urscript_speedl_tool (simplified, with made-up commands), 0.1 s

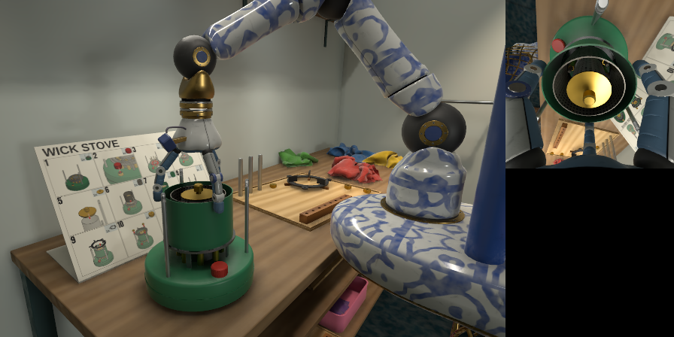R -104 203 580, -1 100 0, -61 -1 80, 135, tips 0 -76 147, 66 37 147, -65 37 147. Base. Camera 394, 0 25 97, 100 -1 0

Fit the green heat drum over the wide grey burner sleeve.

speedl(in_tool([0.001, 0.000, -0.053, 0.00, 0.00, 0.00]), a=5)
rq_move(10)
set_thumb([0.000, -0.022, -0.004])
set_index([0.015, 0.003, -0.003])
set_middle([-0.014, 0.013, -0.003])
set_base([0.000, 0.000, 0.00])
